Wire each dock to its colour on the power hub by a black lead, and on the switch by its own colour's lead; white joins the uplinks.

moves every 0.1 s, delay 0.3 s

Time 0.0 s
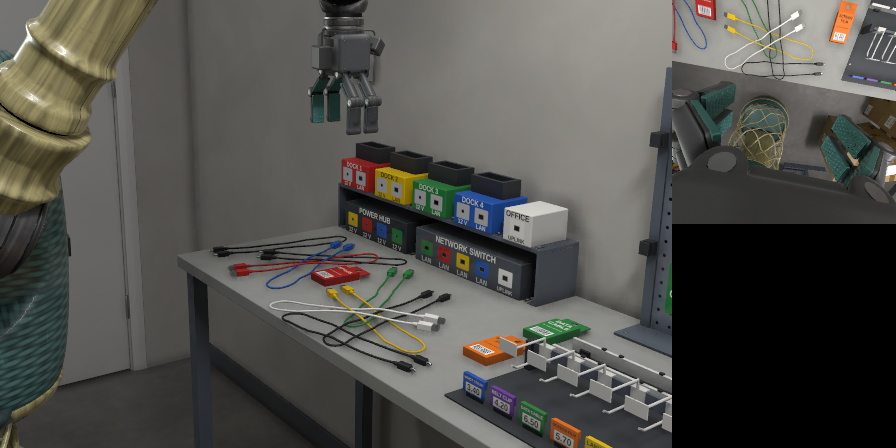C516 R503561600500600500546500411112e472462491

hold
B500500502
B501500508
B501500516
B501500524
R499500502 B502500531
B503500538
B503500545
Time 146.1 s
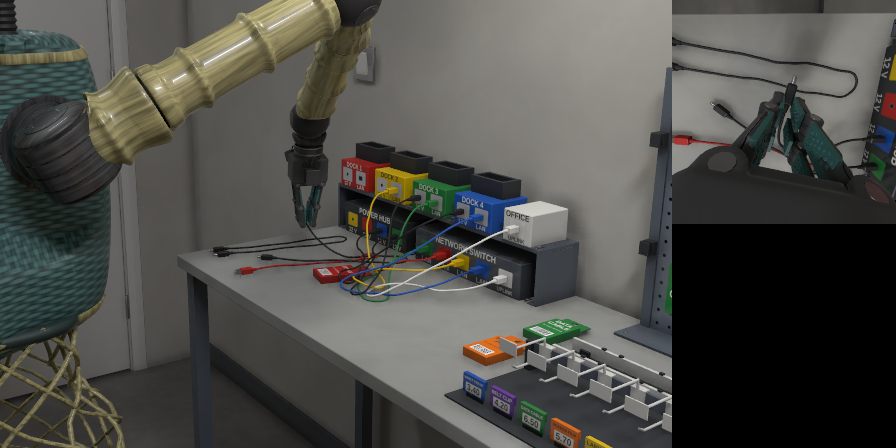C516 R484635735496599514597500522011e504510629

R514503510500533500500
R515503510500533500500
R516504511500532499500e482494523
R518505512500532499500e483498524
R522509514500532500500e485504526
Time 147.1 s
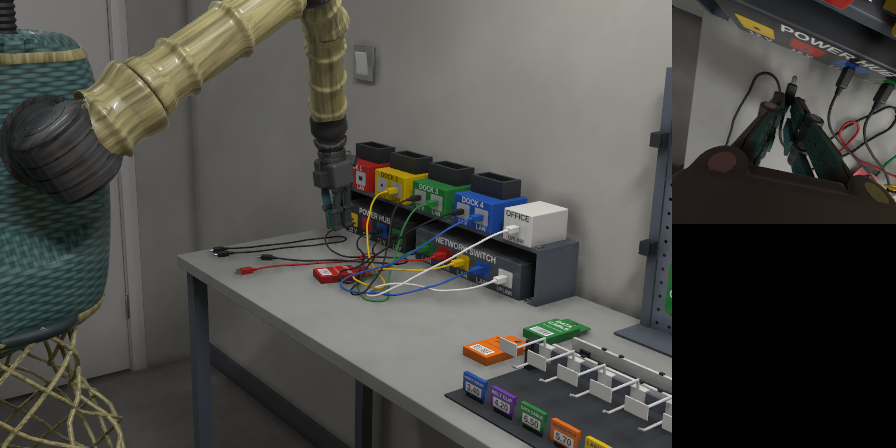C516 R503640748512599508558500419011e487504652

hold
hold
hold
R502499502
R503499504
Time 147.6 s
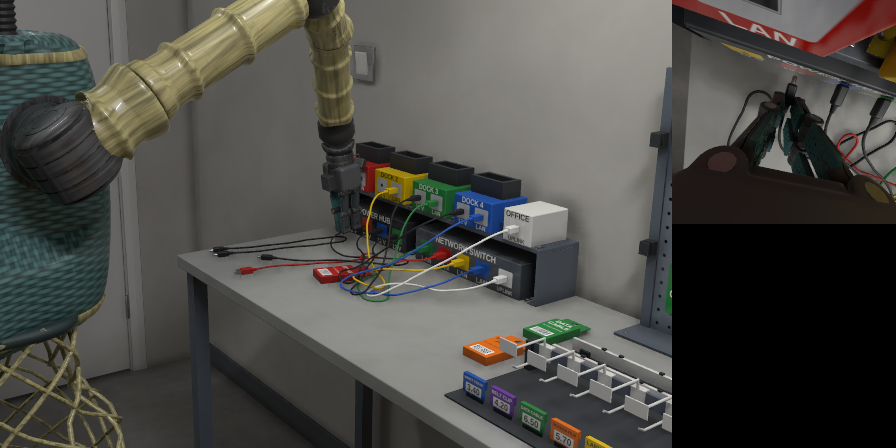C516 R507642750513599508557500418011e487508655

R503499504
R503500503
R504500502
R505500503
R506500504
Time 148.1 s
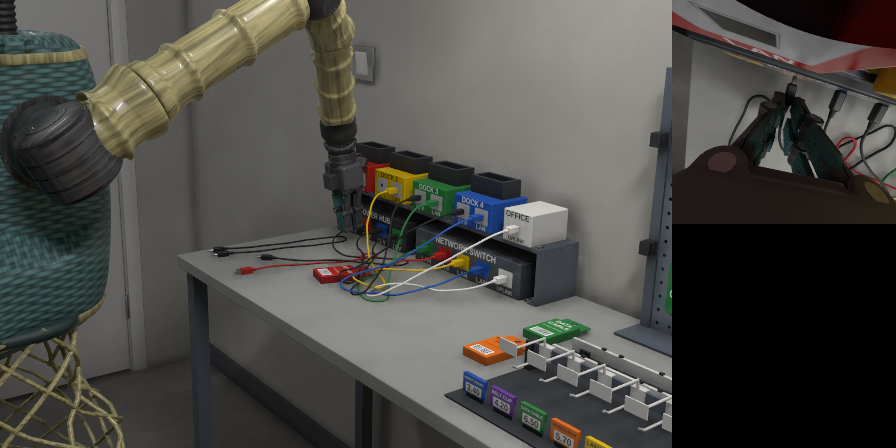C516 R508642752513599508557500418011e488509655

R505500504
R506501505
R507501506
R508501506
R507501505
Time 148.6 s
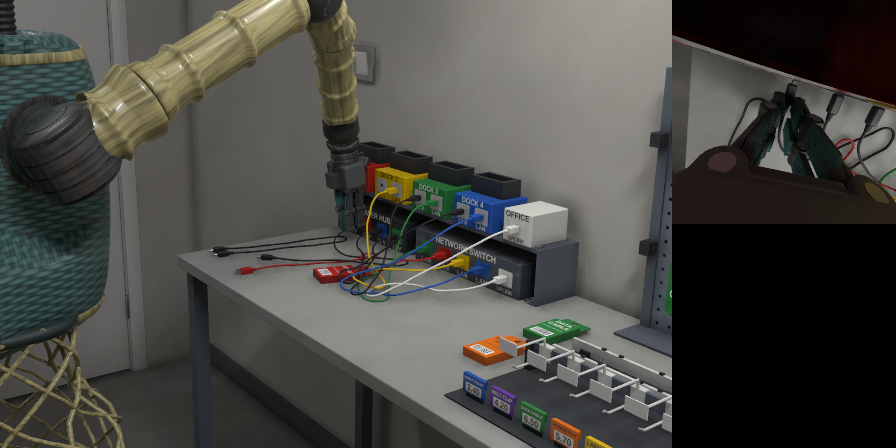C516 R509642752512599507557499418011e488510655

hold
R507501506
hold
hold
R504501503
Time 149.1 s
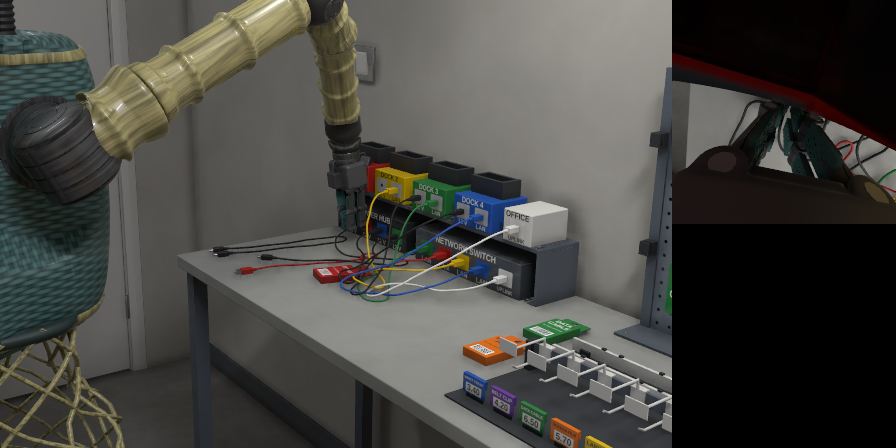C516 R510642753512599507557499418011e489511655

R501501501502499499517
hold
R500501501501500499500
hold
R498497499
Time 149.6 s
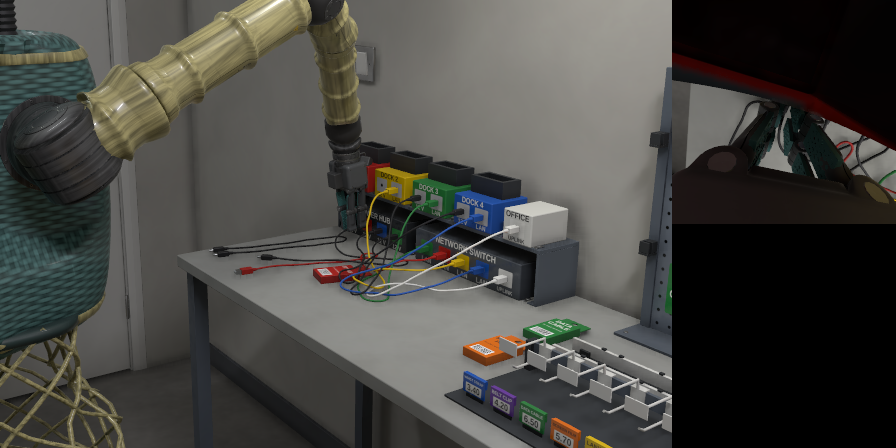C516 R510642753512599508557500418017e489511655

R497489498
R494480496500499500500
R486475491500496500500
R478476486500491500522e498477482
R473485485500481500500e505485479
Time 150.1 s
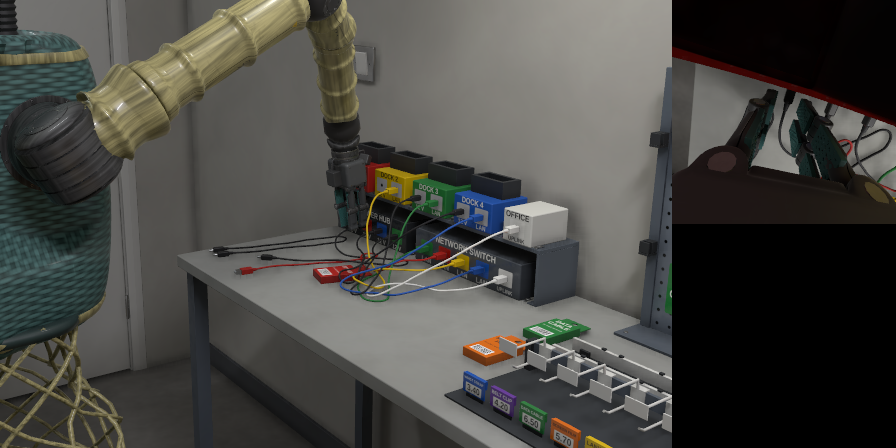C516 R510639753512599509557500418028e488509655

R471494486500473501500e510493479
R472499488499469501500e513501481
R474499490499468500500e516505481
R476501491500468500500
R478501492500468501500
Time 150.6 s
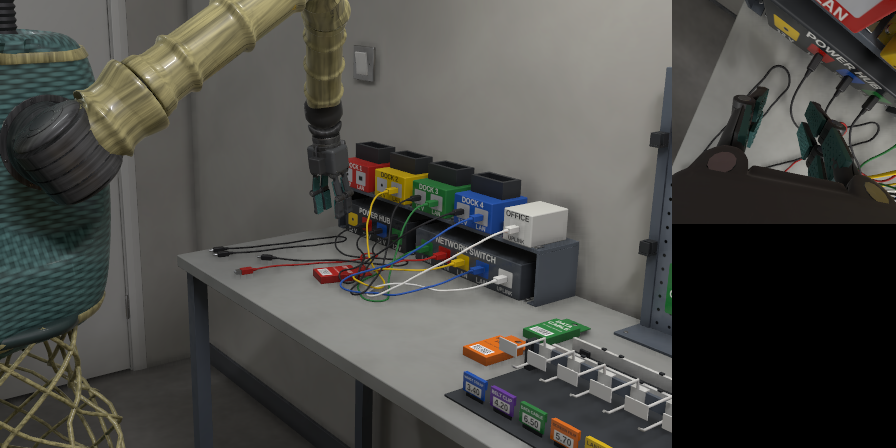C516 R497631745509599512580500440050e488500646

R479502492500468501500
R480501493500469501500e517515485
R481501493500469500500e517517486
R481501493500469500500e516517489
R481501493500468500500e514517491
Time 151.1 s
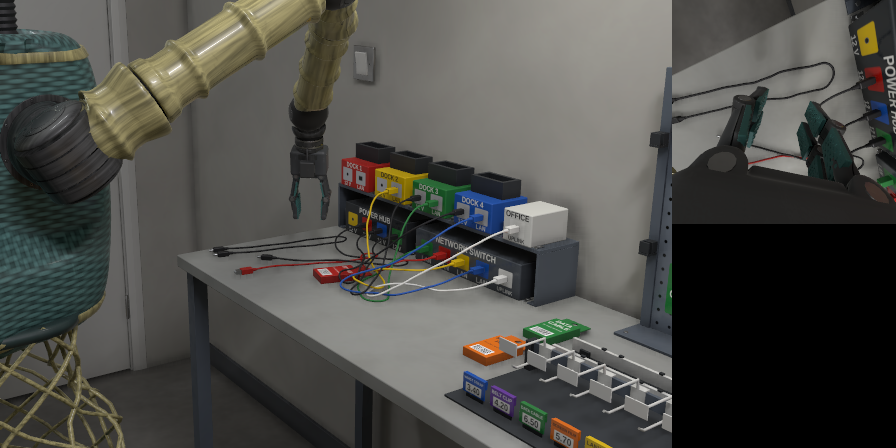C516 R484631741501599515600500497050e496503637

R481501494500468501500e513517493
R481502494500468500500e511517495
R481501494500469500500e510517496
R480501494500469500500e509517498
R480501494500469500500e507515500
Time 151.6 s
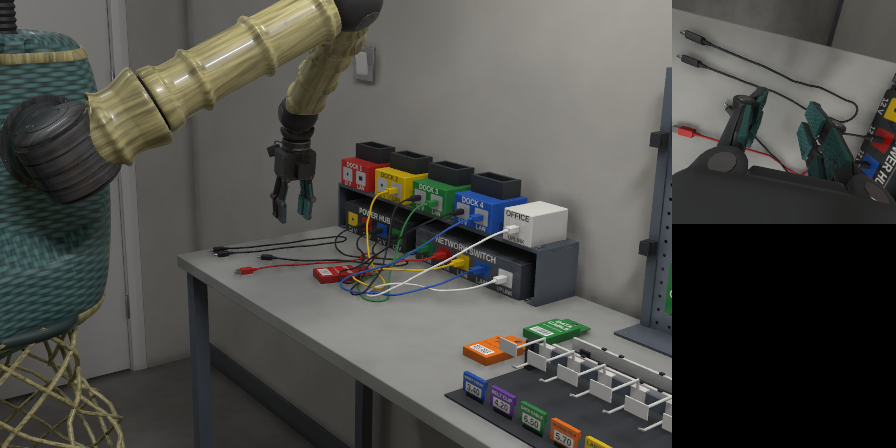C516 R474632737492599512584500554050e504512631

R480502493500468500500e506514501
R479501493500468500500e505514503
R479501493499469500500e503512505
R478501493499469500500e502511506
R476502493500468500500e501511508
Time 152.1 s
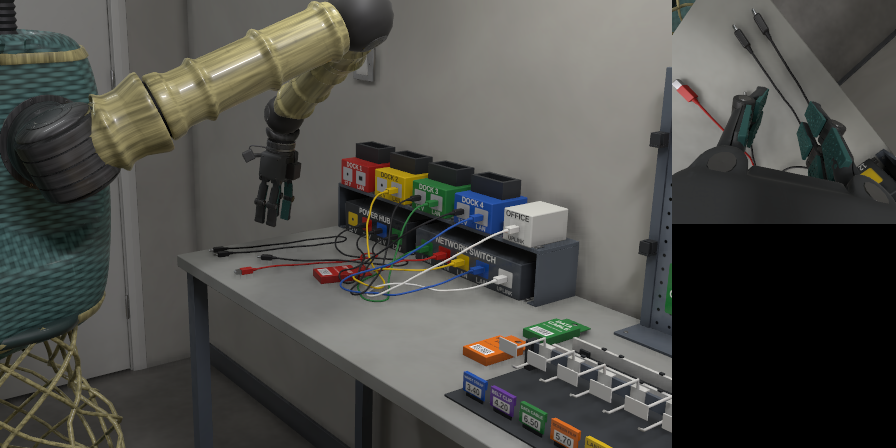C516 R464633733487599506539499592050e509520630

R475501492500469500500e500508508
R473502491500471500500
R474502492500475500500
R479501494500482501500
R485500495500488501500
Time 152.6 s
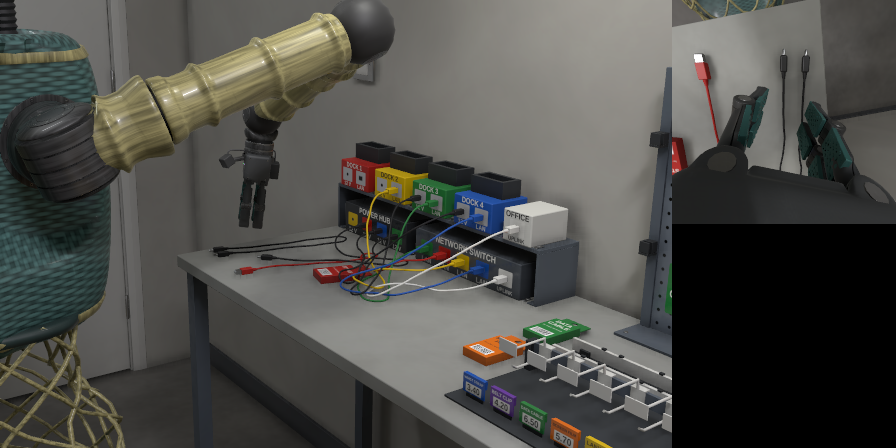C516 R451633729487599498482500598050e510525633

R493500497500494500500
hold
hold
R500508500500501500476e502509502
R501517500
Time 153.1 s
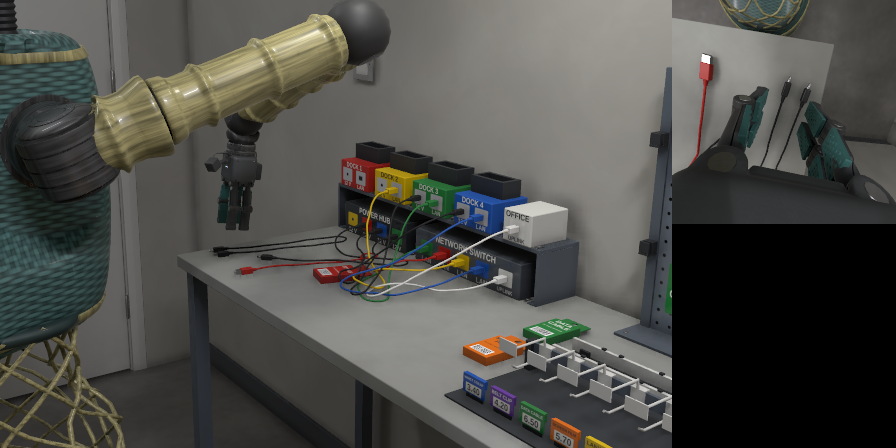C516 R443634726488599494457500590050e508526637

R501530500500501500500
R501536500500502500500
R500528500e501516508
R500515500
R500506499500500500500
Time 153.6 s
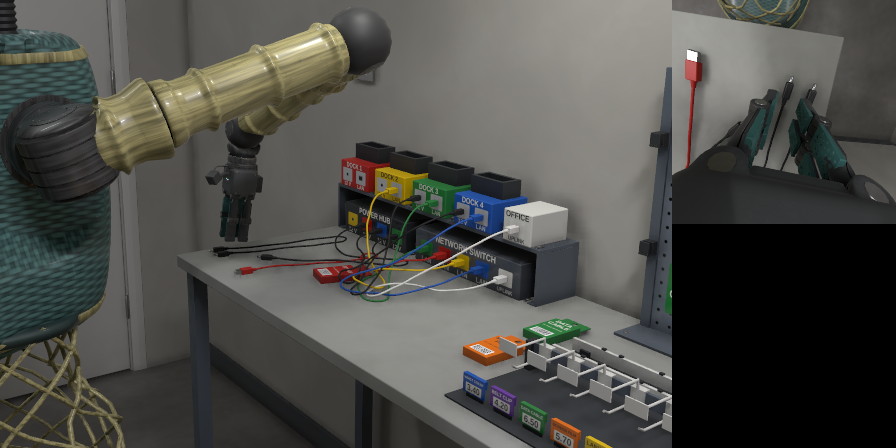C516 R443644726488599494459500591026e509531639

hold
hold
R500500501500500500474
hold
R500500500
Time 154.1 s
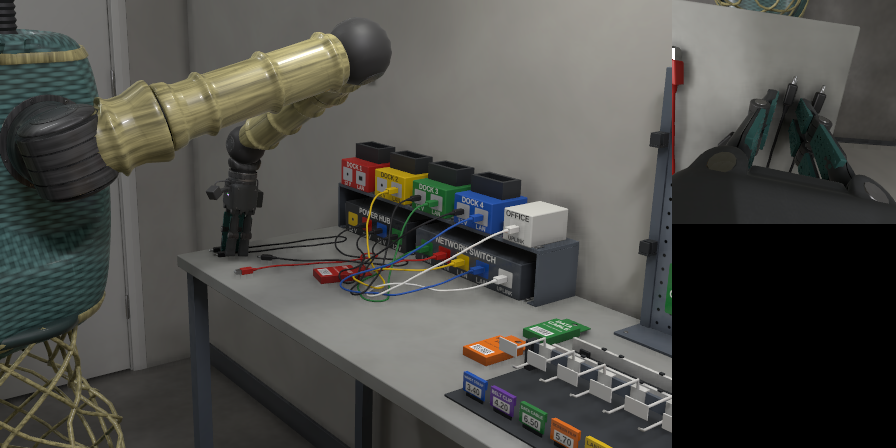C516 R443650726487599494460500592026e509535641

hold
hold
hold
R500488500500501500500
R500475500500505500500
R502466501500516500500e499478487
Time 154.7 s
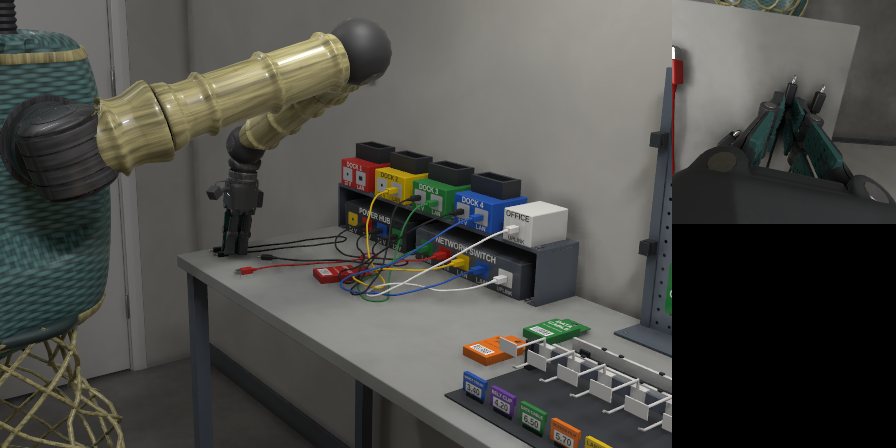C516 R443650726487599494460500592011e509535642

R505465503500526500500e499477485
R511470507500531500500e498477486
R516477510500533500500
R519486512499533501500
R520493513500532500500e496487496
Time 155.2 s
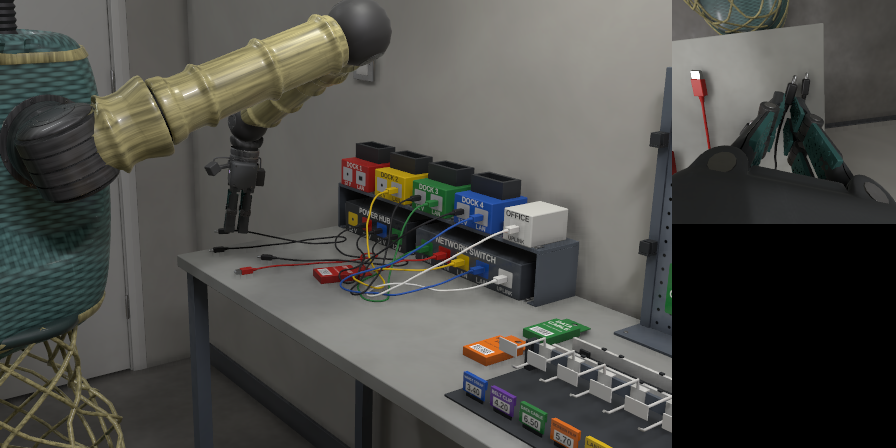C516 R445635727487599499487500599011e508526636

R521498513500532500500
R520501512500532500500
R519502512500533500500e492487503
R518502511500533499500e491487505
R518502511500532499500
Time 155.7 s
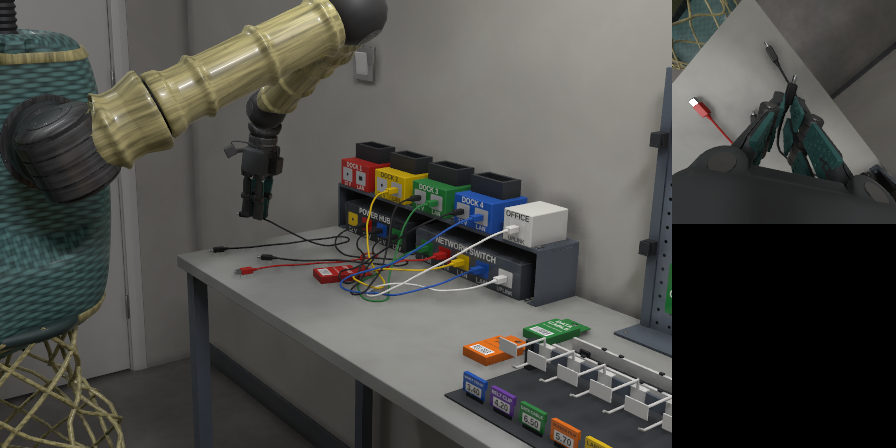C516 R456630734487599506547500588011e506518633

R518502512501532500500
R518503512501532500500e487486510
R518503511500533499500e486487512
R518502511500533499500e483486514
R518502512500533500500
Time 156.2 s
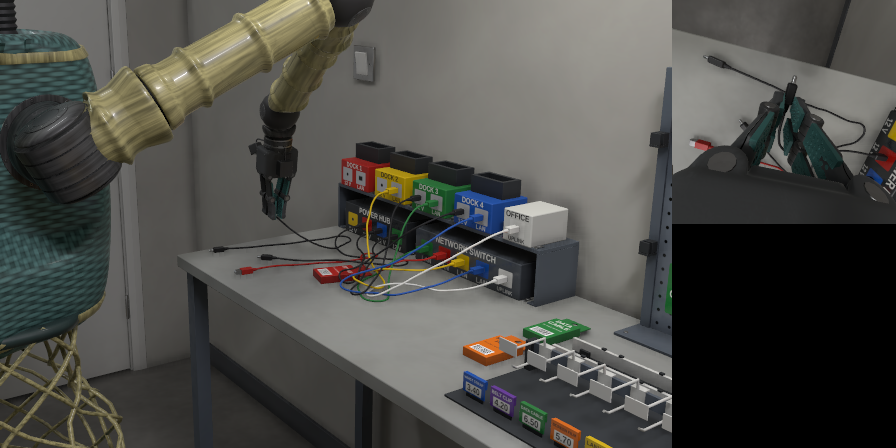C516 R466631740493599513589500545011e501510636

R519502513500533500500
R519503513500532500500
R520504513500532499500e482493520
R521503514500533499500
R523505515500533499500
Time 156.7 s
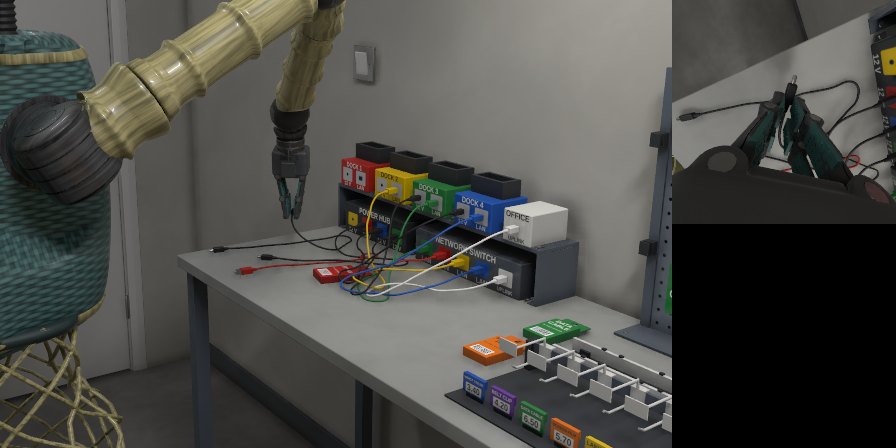C516 R476633747502599514599500485011e492504644

R524507517500532499500
R528512520500531499500e489512524
R531515521501528500500e495520523
R528516518501517500500e499521518
R520513513e503518511
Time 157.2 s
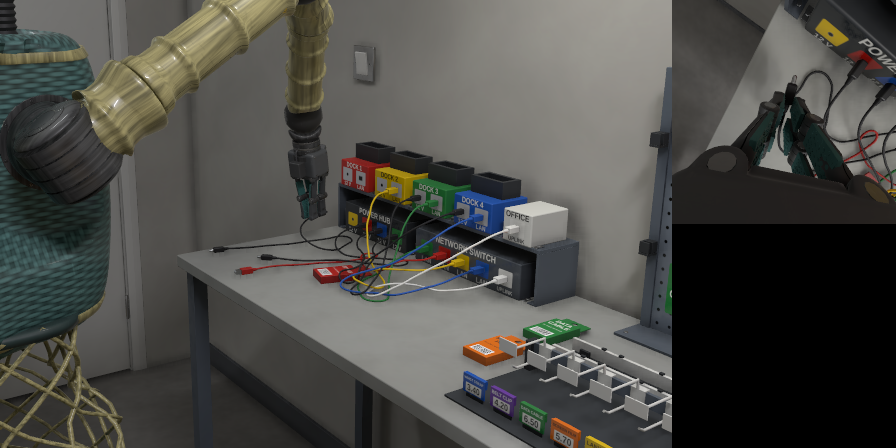C516 R488636755511599510572499431011e482502655

R510507507e503510504
hold
hold
hold
hold
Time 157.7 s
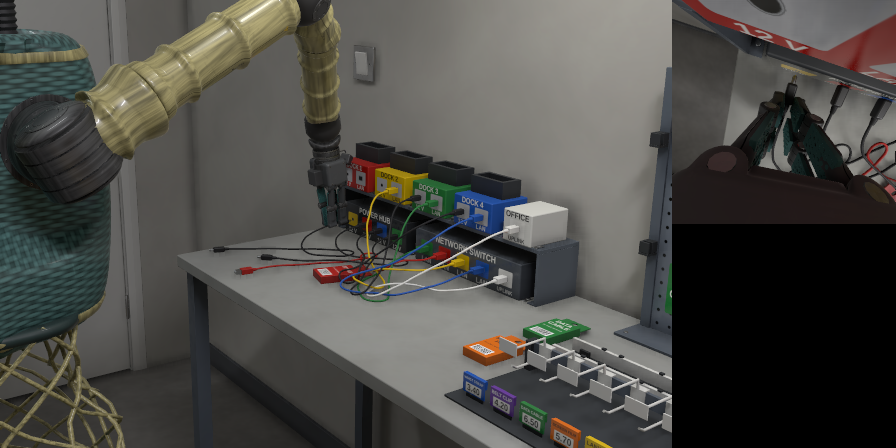C516 R499642763512599508556500417011e482512663

R501499501
R502499502
R503499502
R503500502
R504500503
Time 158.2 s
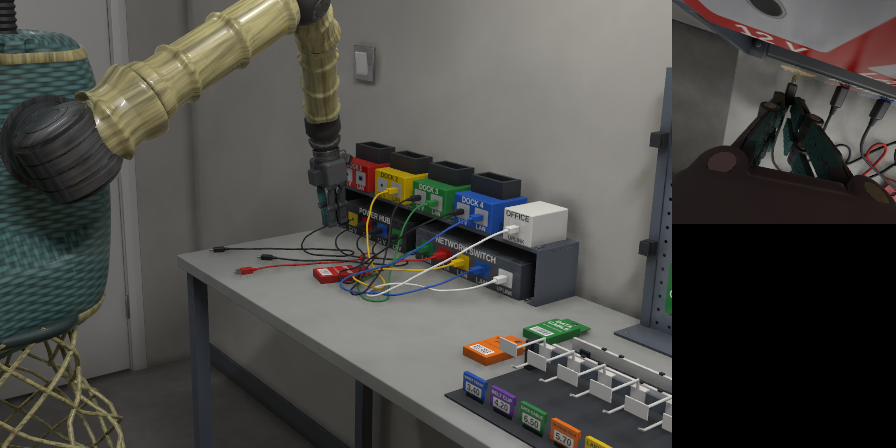C516 R499642763513599509557500418011e482512663

R504500503
R505500504
R506501504
R506501504
R507501505
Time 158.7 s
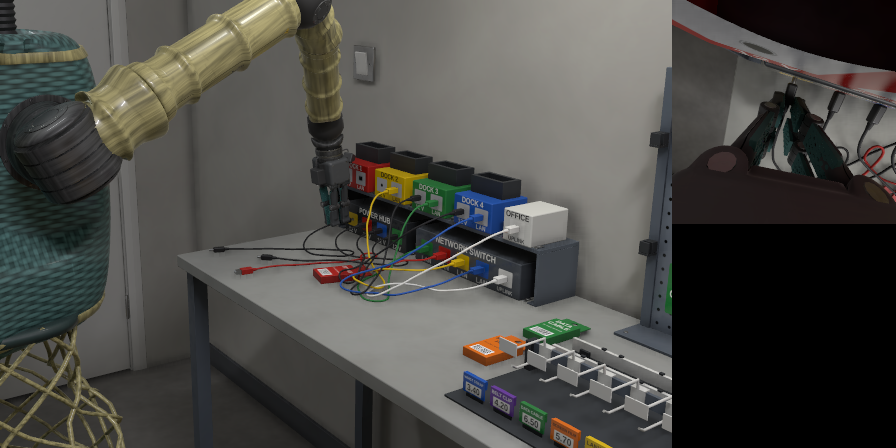C516 R501642764512599508556500417011e483513664

R507501505
R506501505
R507501505
hold
hold
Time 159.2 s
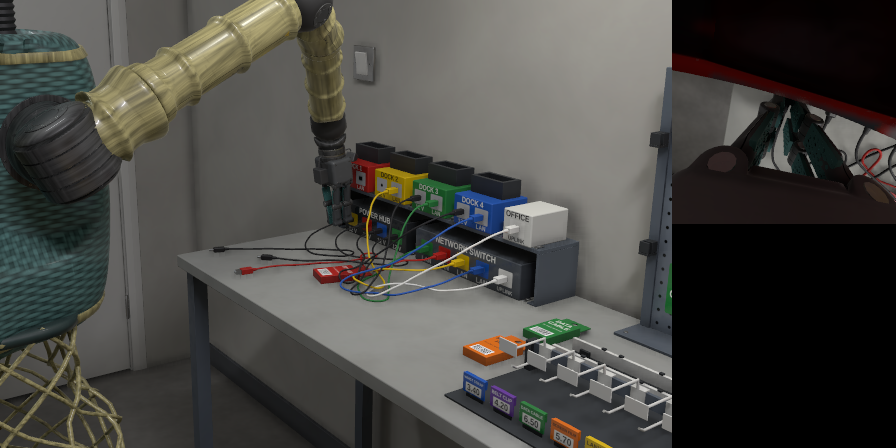C516 R502642765512599508557500418011e483514664

R503501503
R500501501501500499517
R500501500
hold
hold
R499497500
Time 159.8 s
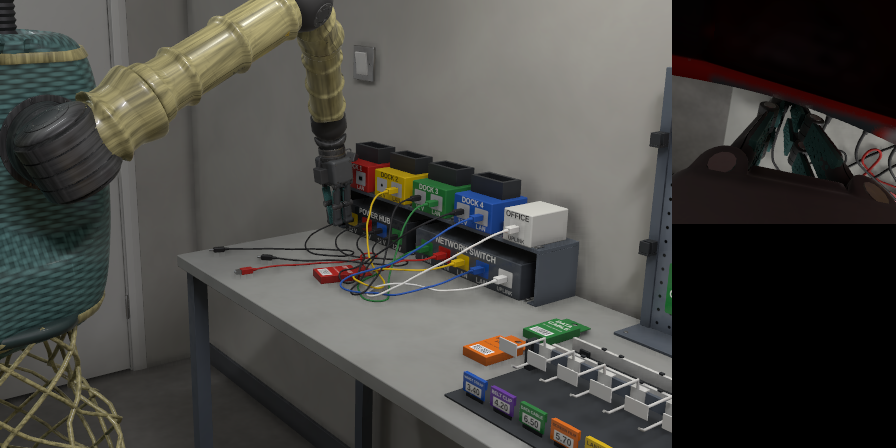C516 R502642765512599508556500417017e483514664

R496488498e499491494
R492476495500498500522e498482489
R483465488500491500500e500473480
R475461482500482500500e503470472
R473468478499474501500e509477468
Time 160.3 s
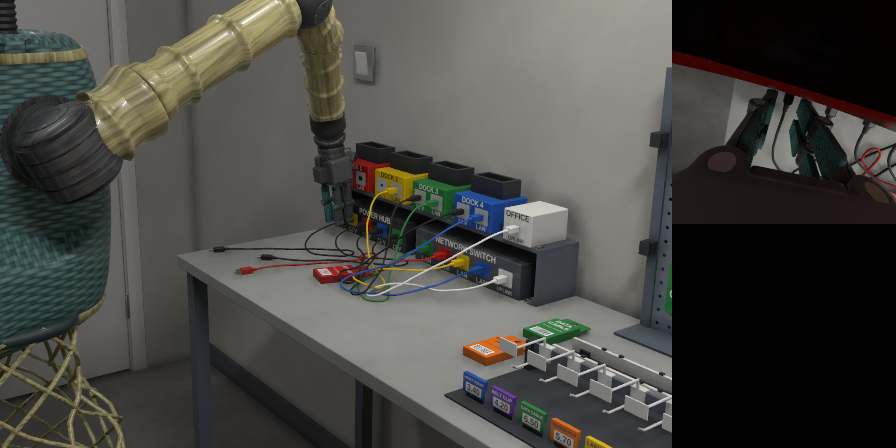C516 R501640765512599508557500418028e483512663

R475478477498468502500e516488467
R479487477498466502500e521498469
R481493476498466501500e522503470
R483498475498466501500
R484501475498466501500
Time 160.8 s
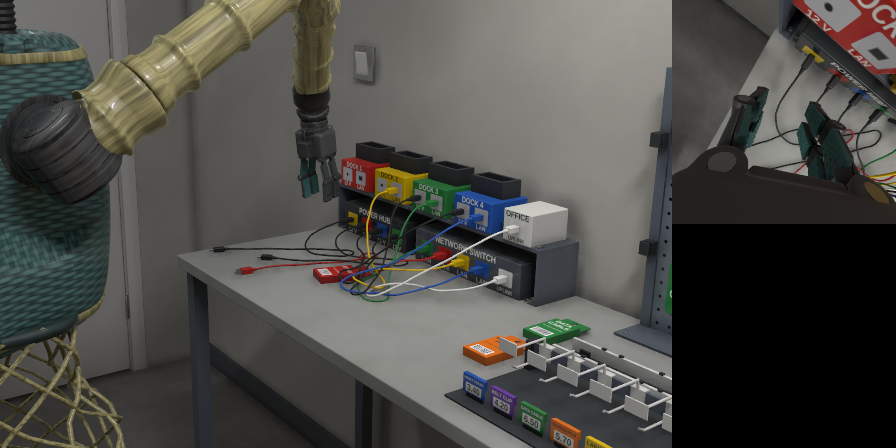C516 R489623755508599511583500444050e486500649

R486504476498466501500
R487506477498466500500e520514480
R488506477498466500500e519515482
R488506477498467500500e516514483
R487506478498467500500e514513485
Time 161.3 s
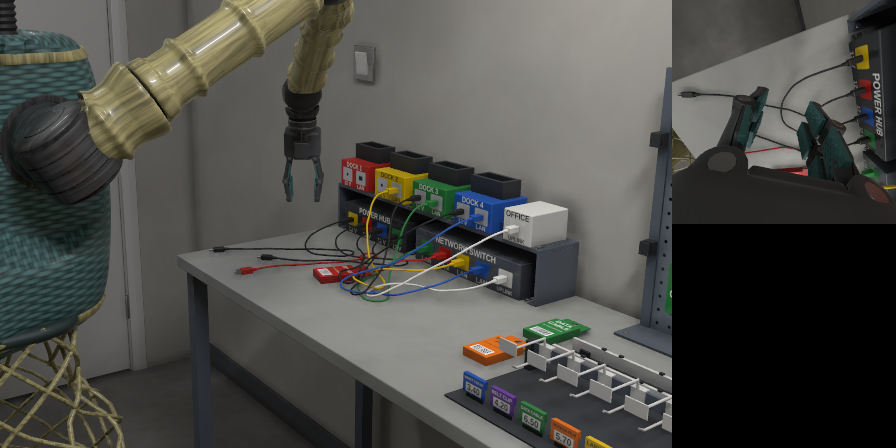C516 R481622742500599511600499504050e496502635

R488505478498466499500e512512486
R488505478498466499500e511510487
R488506477498467499500e510510488
R487506477499467499500e509509488
R487506477499466499500e508508488
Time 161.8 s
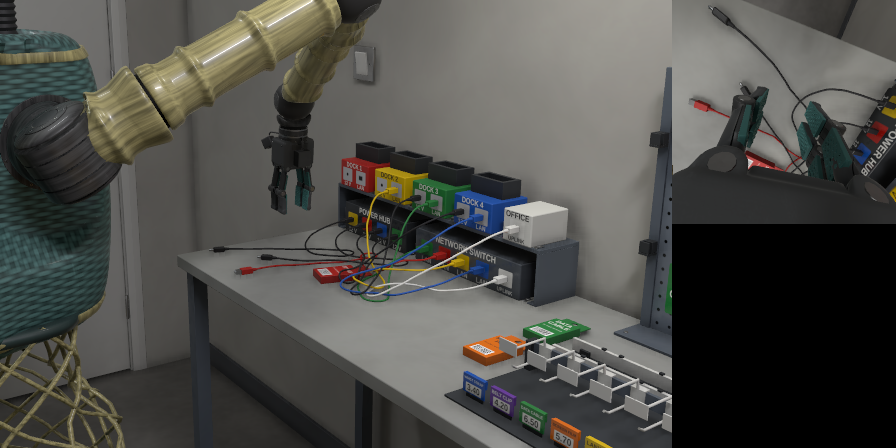C516 R474625729496600506578499563050e505509626

R486506476499466498500e507507489
R485506475499467498500e507506488
R485507473500467499500e507505486
R484507471500466499500e506504486
R484507470500469499500e505504487
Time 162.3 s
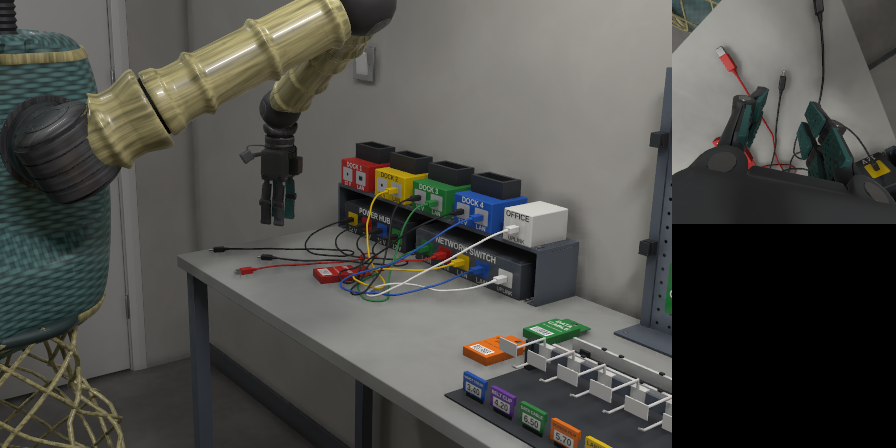C516 R468629717497600501525500597050e510513619

R484507471500473499500e504503488
R487506476500480499500e503502490
R490504482500487499500e502502493
R494502491500494500500
hold
